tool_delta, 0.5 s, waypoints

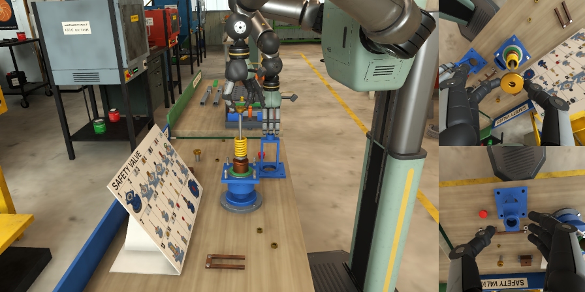R 178 461 1209, 0 100 0, -9 0 -100, 58, tips 0 -39 145, 23 37 147, 0 37 146, -23 37 147. L 52 308 995, 0 100 1, -77 1 -64, 36, tips 0 28 144, 23 -78 145, 0 -26 146, -23 -78 145. Base. Camera 1434, -2 40 91, 100 4 0

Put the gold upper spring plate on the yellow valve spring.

R500500500500500500499t500500500i500500500m500500500r500500500 L502500512500500500485t500491498i500500500m500515495r500500500 B500500500
